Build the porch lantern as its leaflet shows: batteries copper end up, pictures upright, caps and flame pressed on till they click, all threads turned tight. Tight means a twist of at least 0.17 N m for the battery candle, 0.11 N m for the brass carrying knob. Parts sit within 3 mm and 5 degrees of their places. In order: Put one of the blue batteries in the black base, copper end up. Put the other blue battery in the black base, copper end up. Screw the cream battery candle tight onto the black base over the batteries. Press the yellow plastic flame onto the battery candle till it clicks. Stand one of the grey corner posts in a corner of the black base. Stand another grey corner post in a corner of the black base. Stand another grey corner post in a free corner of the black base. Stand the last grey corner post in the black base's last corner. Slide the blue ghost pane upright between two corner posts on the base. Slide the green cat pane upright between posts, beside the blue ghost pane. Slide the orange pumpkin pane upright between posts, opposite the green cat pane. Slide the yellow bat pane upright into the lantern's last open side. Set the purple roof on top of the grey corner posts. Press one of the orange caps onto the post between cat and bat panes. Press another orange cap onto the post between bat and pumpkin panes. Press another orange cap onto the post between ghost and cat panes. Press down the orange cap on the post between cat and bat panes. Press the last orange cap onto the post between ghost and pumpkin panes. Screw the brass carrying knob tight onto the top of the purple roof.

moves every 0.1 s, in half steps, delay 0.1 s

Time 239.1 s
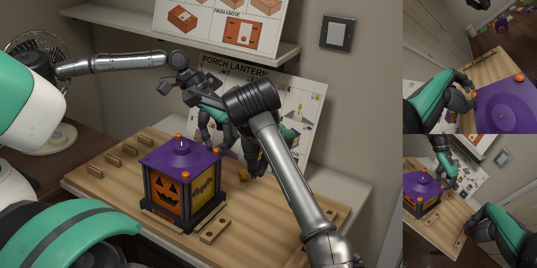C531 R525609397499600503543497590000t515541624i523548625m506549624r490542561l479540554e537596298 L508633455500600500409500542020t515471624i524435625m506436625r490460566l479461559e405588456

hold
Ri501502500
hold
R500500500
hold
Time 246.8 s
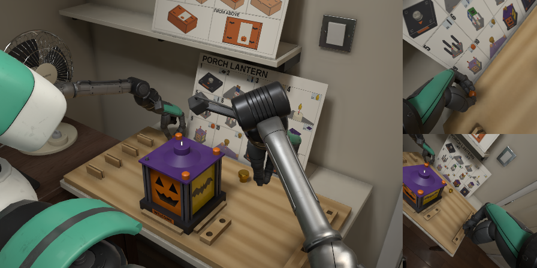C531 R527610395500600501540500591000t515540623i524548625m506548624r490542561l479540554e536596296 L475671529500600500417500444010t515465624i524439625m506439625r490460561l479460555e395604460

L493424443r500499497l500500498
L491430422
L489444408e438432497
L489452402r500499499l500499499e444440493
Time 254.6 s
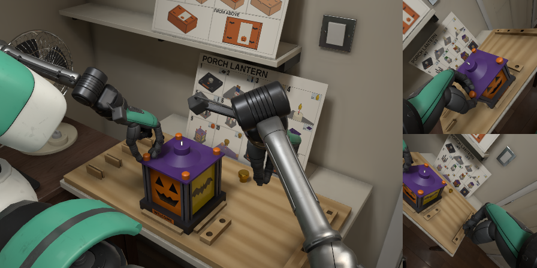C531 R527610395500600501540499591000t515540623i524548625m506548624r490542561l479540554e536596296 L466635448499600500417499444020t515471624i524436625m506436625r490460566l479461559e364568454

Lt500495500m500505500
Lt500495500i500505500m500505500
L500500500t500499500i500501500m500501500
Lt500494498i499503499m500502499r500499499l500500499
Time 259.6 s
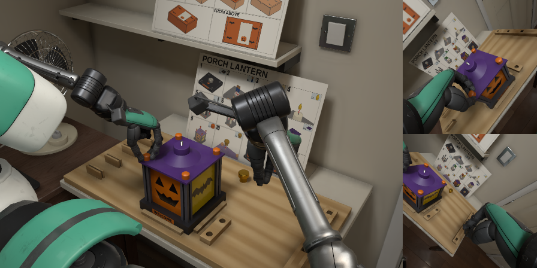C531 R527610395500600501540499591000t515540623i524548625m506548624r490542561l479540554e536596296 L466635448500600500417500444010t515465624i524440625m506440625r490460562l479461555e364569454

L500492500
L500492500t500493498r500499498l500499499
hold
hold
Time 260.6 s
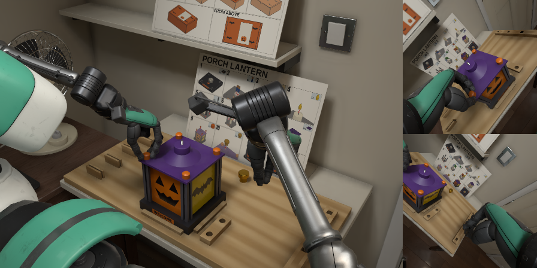C531 R527610395500600501540500591000t515540623i524548625m506548624r490542561l479540554e536596296 L466634448500600500417500444011t515466625i524440626m506439625r490458557l478459552e364569454

Lt500502500i500498500m500498500
Lt500502500i500497500m500497500
L500494500t500506500i500494500m500494500r500500502l501500501
L502474501t500511500i500490500m500490500l501501502e498486493
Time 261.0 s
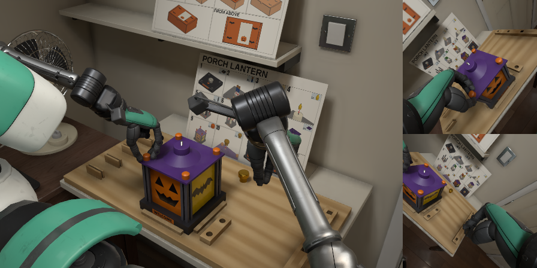C531 R527610395500600501540499591000t515540623i524548625m506548624r490542561l479540554e536596296 L466635448500600500417500444017t515469625i524437626m506436626r490459558l478460553e364569454

L508454502t500515500i500486500m500486500r500499504l501502503e501478490
L533444515500504500500t500513500i500488500m500488500r500500504l501502503e523476493
L562446528500506500500r499500504
L584466539500506500500l500500502
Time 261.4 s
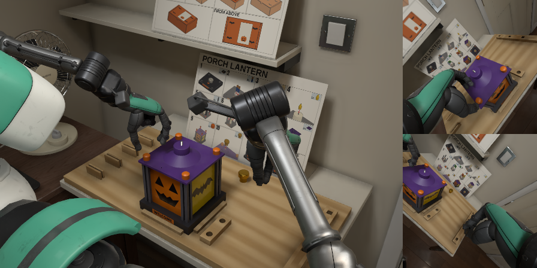C531 R526610395500600501540499591000t515540623i524548625m506548624r490542561l479540554e536596296 L471625450500600500416500446047t514484625i524422626m506421626r491459562l479462557e365565453

L595492545500506500500r500500502
L598504548500508500500r500500502l500500501e593510504
L598508548500508500500l500500501e592514500
L598510548501508498500e591524497
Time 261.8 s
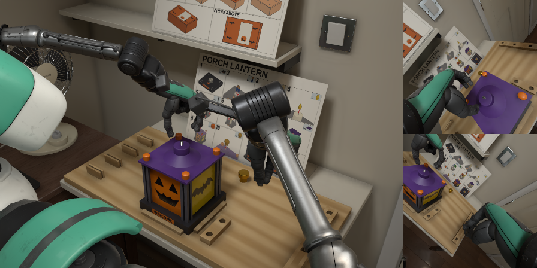C531 R527610395500600500540500591000t515540623i524548625m506548624r490542561l479540554e536596296 L491623460499600499413498450050t514486625i524421626m506420626r490459565l479462558e382565454

L599514546501508496500l500499501e594532494
L598522548503508499500
L596528547503508499500
L589544543501506498500
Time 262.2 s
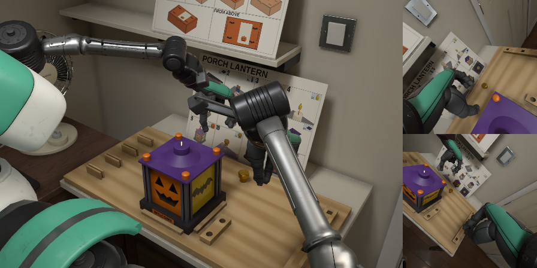C531 R527610395500600501540499591000t515540623i524548625m506548624r490542561l479540554e536596296 L512627469498600499410498456051t514486625i524420626m506420626r490459565l478461559e403572452

L580560538501506496500
L560580529503504497500
L538596520
L517606512503500499500e524556489
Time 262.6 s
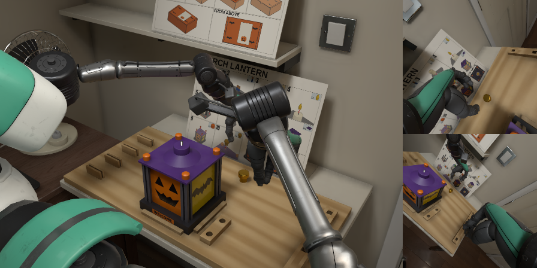C531 R527610395500600501540499591000t515540623i524548625m506548624r490542561l479540554e536596296 L527641476499600499409499459051t514486625i524420626m506420626r490459566l478461559e422586447

L505606506e512546495
L499590502e507538498
L500566500
L500534500
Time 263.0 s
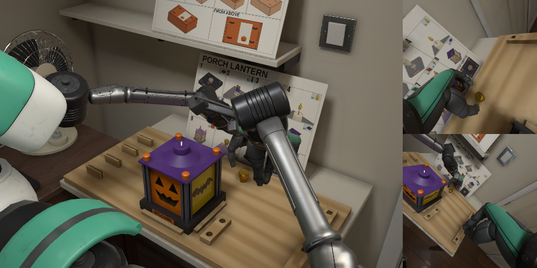C531 R527610395500600501540499591000t515540623i524548625m506548624r490542561l479540554e536596296 L528661477499600500409499459051t514486625i524420626m506420626r490459566l478461559e426597445

L498512499
hold
hold
L500508500t501497500i500503500m500503500
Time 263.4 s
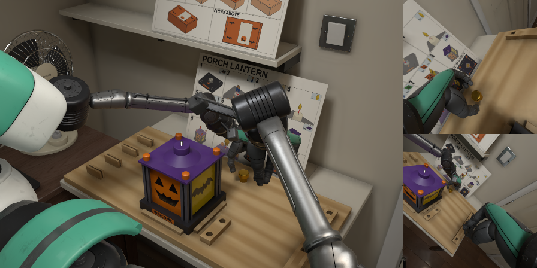C531 R527610395500600501540499591000t515540623i524548625m506548624r490542561l479540554e536596296 L528664477499600500409500459051t514486625i524420626m506420626r490459566l478461559e426599445

L500516500t501491500i500509500m500509500
L498520499t500488500i500512500m500513500
L498520499t500488500i500512500m500512500
L498520499t500496500i500507500m500506500
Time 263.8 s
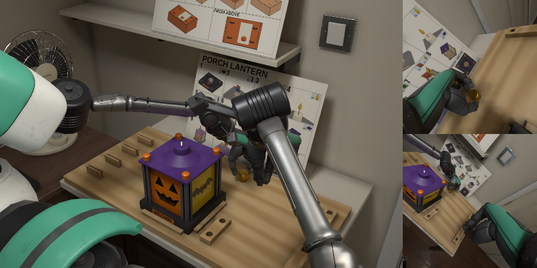C531 R527610395500600501540499591000t515540623i524548625m506548624r490542561l479540554e536596296 L528667477499600500409500459031t515477625i524431626m506430626r490459566l478461559e426601444

L500516500t500498499i500502499m500501499
L500512500t500496499i499503499m500502499
Lt501490497i499505498m500505498r500500497l501500498
Lt501485496i499508498m500508498
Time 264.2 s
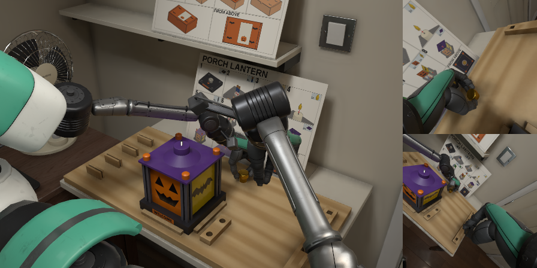C531 R527610395500600501540499591000t515540623i524548625m506548624r490542561l479540554e536596296 L528670477500600500409500459025t515474624i524434625m506433625r490459566l478461559e427603444

Lt502484496i499509498r500500497l501499497
Lt501484496m500508497r500500497
L498498499l501500498
Ri500501500 L498478499r500500497l500500498
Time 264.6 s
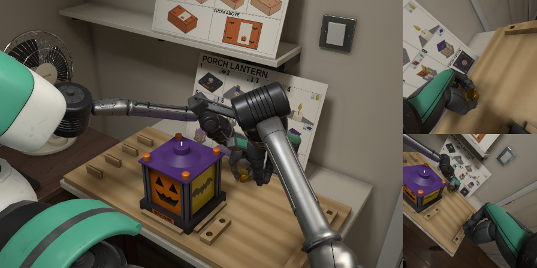C531 R527610395500600501540499591000t515540623i524548625m506548624r490542561l479540554e536596296 L528670477500600500409500459023t515472624i524435625m506434625r490459561l479460556e427603444

L496452499500498500500t501485496l500500498
L491420495501492498500
L483400488501484498500t501487496i499507498m500507498r500499497l500499498e472422516
L470398482500474500500m500506498l500499498e469408511
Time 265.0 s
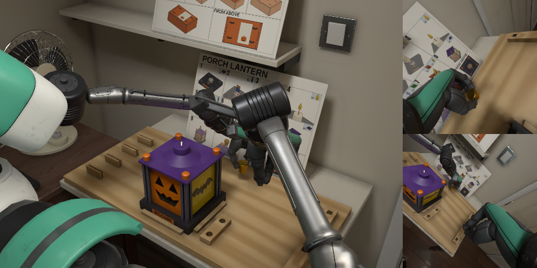C531 R527610395500600501540500591000t515540623i524548625m506548624r490542561l479540554e536596296 L527661477500600500410500457023t515472624i524435625m506434625r490459559l479460554e424597446

L464410476499468502500t501488497l500499498
L460430475499464502500r500499499
Rt499503499 L458442474499462502500t502486496l500499499
L458450474499462502500
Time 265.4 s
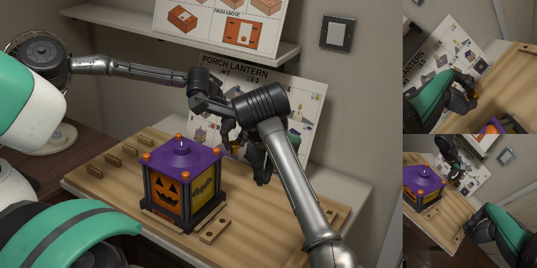C531 R527610395500600501540500591000t515540623i524548625m506548624r490542561l479540554e536596296 L519641472500600501424501435023t515473624i524435625m507434625r490458557l478459551e417579448

Ri501502500 L458454472499462502500e478462495
L458458474500462500500
L460458475500462500500i498508498m499507497r499499499
L460456473499462502500
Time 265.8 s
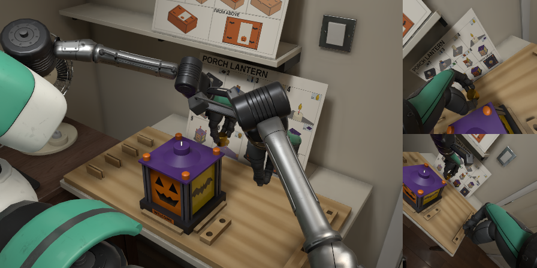C531 R527610395500600501540500591000t515540623i524548625m506549624r490542561l479540554e536596296 L511633467500600501441501419023t515473624i524435625m507434625r490458556l478458551e412569447

L460458473499462502500
L460458473499462502500t502485496
L458458472499462502500t502484496m500507498
L458458472497462501500e496466478
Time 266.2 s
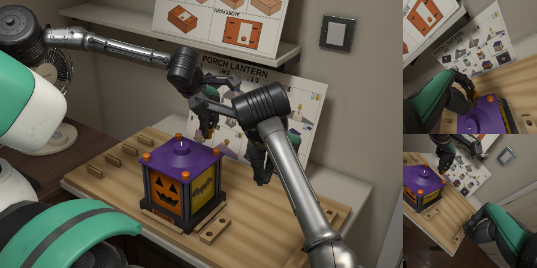C531 R527610395500600501540499591000t515540623i524548625m506549624r490542561l479540554e536596296 L503624462500600501466501406023t515473624i524435625m506434625r489457556l478458551e409562444

L460458473499462502500t501484496
L460458473499462502500
L460462473499462502500t501486496
L462478475499464502500t501487497i499507498m500506498
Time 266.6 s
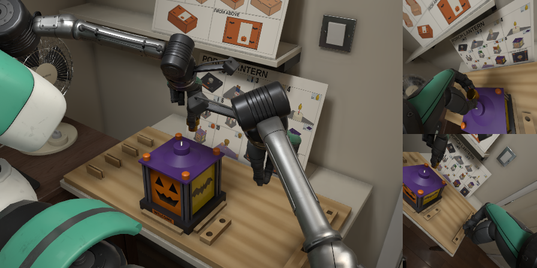C531 R527610395500600501540500591000t515540623i524548625m506549624r490542561l479540554e536596296 L493614455500600501497501400023t515472624i524435626m506434625r489457556l478458551e408555439

L465502477499468502500t501488497
L478530485497480501500t501489497e508500496
L492544493i499506498
L498532499499498502500m500505498
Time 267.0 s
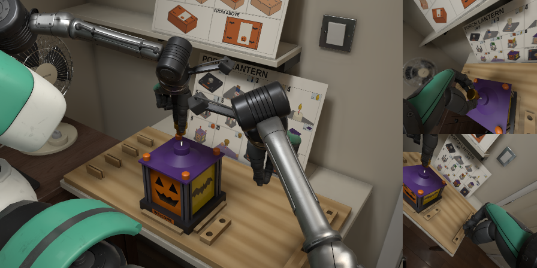C531 R527610395500600501540499591000t515540623i524548625m506549624r490542561l479540554e536596296 L487616451500600500516500401023t515473624i524435625m506434625r489457556l478458551e407553437

L500512500
Lt501487497i499507499m500506498
Ri500502500 Lt501485496i499508498m500507497
hold
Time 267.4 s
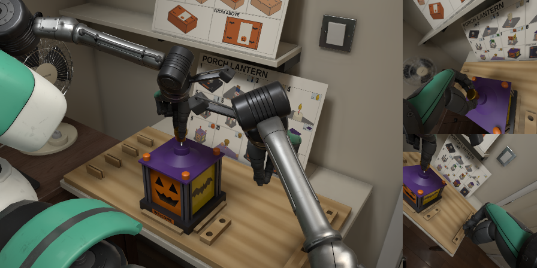C531 R527610395500600501540499591000t515540623i524548625m506549624r490542561l479540554e536596296 L487619451499600500516501401023t515473624i524435626m506434625r489457556l478458551e408554438

L500500500t501486497
L501500503t501487497i499507498m500506498
L501502503i499506498
Ri501502500 L500504500t501488496m500505498
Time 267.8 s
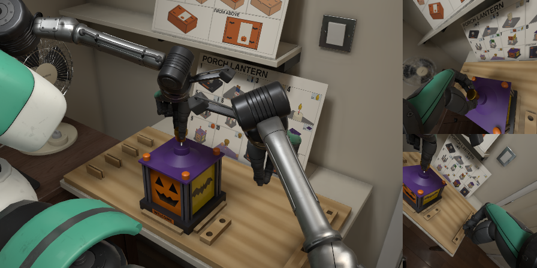C531 R527610395500600501540499591000t515540623i523548625m506549624r490542561l479540554e536596296 L487619451499600500516500401023t515473624i524435625m506435625r489457556l478458551e409554438

L501506498t501489497
L500506500
L500508500t501485496i498507498m500506498
L498508499t501484496i498508498m500507498
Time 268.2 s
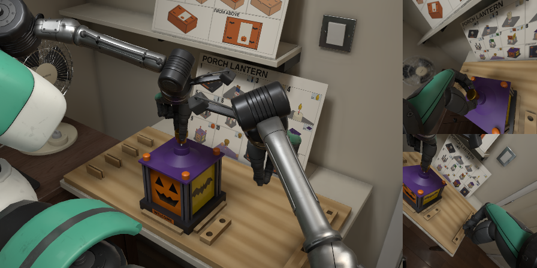C531 R527610395500600501540499591000t515540623i524548625m506549624r490542561l479540554e536596296 L488621452499600500516500401023t515473624i524435625m506434625r489457556l478458551e409555438

L498506499t501483496m500508498
Lt502483495m500508497
L500500500t502484496
Lt501486496i499508498m500507497
Lt501487497i499507498m500506498
hold
L500500500500504500500t501485496i499508498m500507498
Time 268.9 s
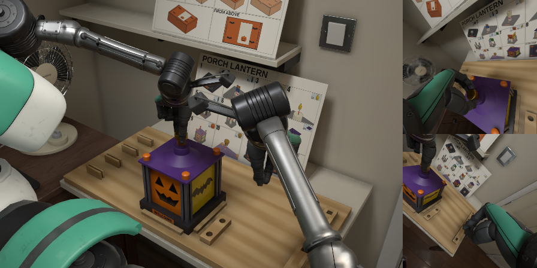C531 R527610395500600501540499591000t515540623i524548625m506549624r490542561l479540554e536596296 L487622451499600500516500401023t515473624i524435625m506434625r489457556l478458551e409555439

L500500500500526500500t502481494i499510497m500509496
L500500500500554500500t502480494e454494521
L498500499500582500500
L498500499500600500500e413512544
